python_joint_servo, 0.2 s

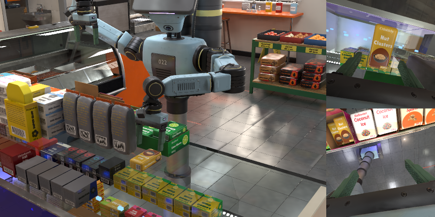R joints 145 61 -100 111 -49 115 -123, 288 -299 342, -1 0 -100, 0 -100 0, 110. L joints 94 44 -92 85 -92 84 -139, 546 270 70, 14 -1 -99, 0 -100 1, 86. Torso joints 541. Camera 1570 1126 702, -74 -57 -35, -61 80 -2
right.servo_j([2.533, 1.063, -1.746, 1.935, -0.855, 2.011, -2.145])
right.gripper.move(0.110)
left.servo_j([1.632, 0.772, -1.613, 1.478, -1.612, 1.461, -2.432])
left.gripper.move(0.086)
torso.move(0.541)

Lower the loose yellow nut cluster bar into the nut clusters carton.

left.servo_j([1.599, 0.769, -1.622, 1.475, -1.634, 1.426, -2.428])
